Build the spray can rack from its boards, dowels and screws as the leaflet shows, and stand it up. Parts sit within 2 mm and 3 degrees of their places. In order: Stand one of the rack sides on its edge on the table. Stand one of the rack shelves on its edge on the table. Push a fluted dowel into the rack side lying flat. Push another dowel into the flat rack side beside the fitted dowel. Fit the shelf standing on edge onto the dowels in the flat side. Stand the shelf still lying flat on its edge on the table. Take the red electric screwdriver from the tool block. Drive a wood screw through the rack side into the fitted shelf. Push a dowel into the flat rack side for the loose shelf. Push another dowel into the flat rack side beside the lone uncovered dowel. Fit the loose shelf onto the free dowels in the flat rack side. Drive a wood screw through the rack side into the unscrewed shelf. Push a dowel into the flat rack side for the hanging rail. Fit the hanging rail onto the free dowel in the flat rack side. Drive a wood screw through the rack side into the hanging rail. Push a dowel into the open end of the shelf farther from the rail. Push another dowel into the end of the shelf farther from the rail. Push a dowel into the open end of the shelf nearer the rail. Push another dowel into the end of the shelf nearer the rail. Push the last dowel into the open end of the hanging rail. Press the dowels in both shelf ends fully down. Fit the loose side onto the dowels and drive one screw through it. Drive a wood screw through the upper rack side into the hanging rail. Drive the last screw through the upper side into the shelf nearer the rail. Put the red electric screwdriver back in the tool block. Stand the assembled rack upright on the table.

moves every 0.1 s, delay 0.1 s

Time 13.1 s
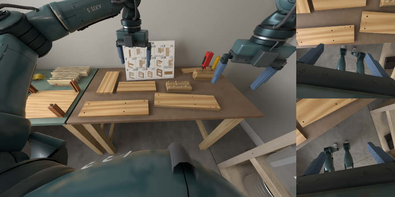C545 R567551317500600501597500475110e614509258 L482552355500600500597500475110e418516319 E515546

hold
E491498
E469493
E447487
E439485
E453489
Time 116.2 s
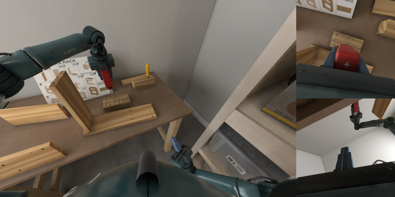C542 R527621310454429554424500435000e593603252 L437573372489597523590500543042e400531300 E500542

hold
hold
hold
hold
hold
Le500491499
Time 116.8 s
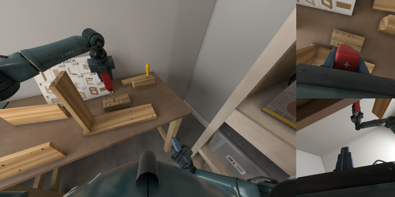C542 R527621310454429554424500435000e593603252 L438574370490597524591500541042e398532298 E500542

Le501481498
Le501477497
Le502478497
Le503479497
Le505478497
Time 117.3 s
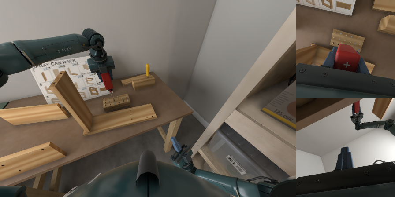C542 R527621310454429554424500435000e593603252 L438574370490597524591500541042e398524297 E500542

Le506477497
Le506480497
hold
hold
hold
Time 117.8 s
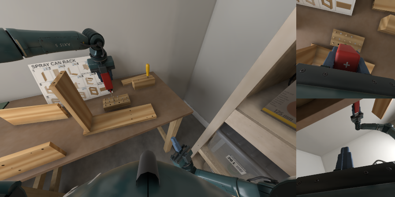C542 R527621310454429554424500435000e593603252 L438574370490597523591500541042e401515296 E500542

L501500498
L501501497
L501501497
L500501498
hold
L500499499
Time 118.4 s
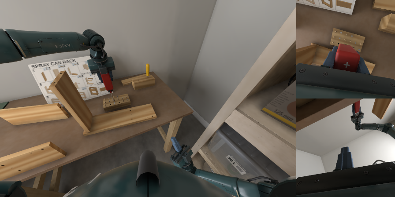C542 R527621310454429554424500435000e593603252 L438575369490597524591500541042e400515296 E500542

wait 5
L501499500
hold
hold
L500499500
hold
L500500500
L500503499
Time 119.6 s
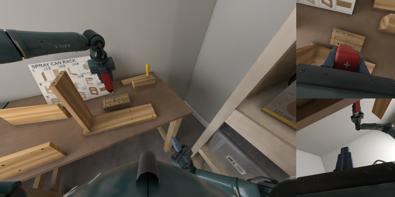C542 R527621310454429554424500435000e593603252 L439575369490597524591500541042e400515296 E500542

L500507499
L500508499
L500507500
L500507500
hold
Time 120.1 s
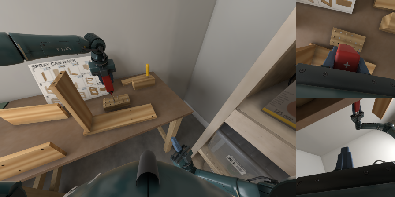C542 R527621310454429554424500435000e593603252 L439577369490597524591499541042e400516296 E500542

hold
L499503500
L499497499
L499489499
L500481500
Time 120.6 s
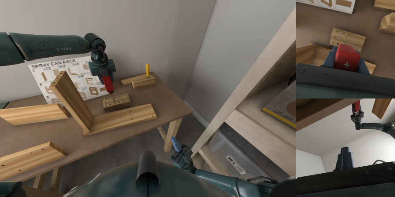C542 R527621310454429554424500435000e593603252 L439577369490597524591500541042e400516296 E500542

L500479500
L500481500
L500484500
L500483500
L500482500
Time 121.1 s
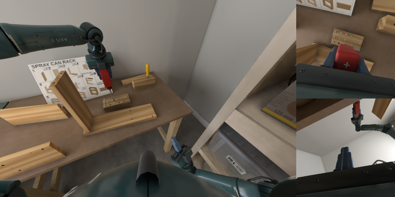C542 R527621310454429554424500435000e593603252 L438569369490597523591500541042e400513295 E500542

L501485500
L501491500
L500496500
hold
hold
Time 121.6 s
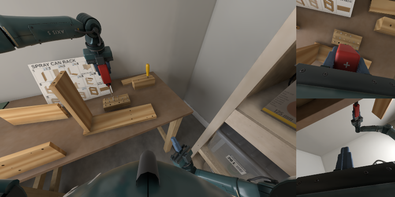C542 R527621310454429554424500435000e593603252 L439563369490597524591500541042e401511294 E500542

hold
hold
Re501498506
Re501495513 Le501496499
Re501493517
Re501494517
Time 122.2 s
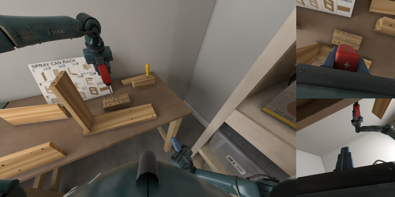C542 R527621310454429554424500435000e593602254 L438563369490597523591500541042e401511294 E500542

Re500495514
hold
hold
hold
R500499500 L500498500
